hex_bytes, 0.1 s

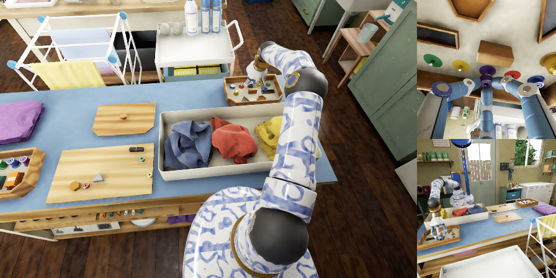R 207 694 786, -5 91 42, -97 -14 18, 11, tips 0 -18 146, 15 9 146, -5 3 142. Base. Camera 737, 0 84 54, 100 0 0

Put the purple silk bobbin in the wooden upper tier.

8008018077EB84080CFFF800800800800800800800800800800800800
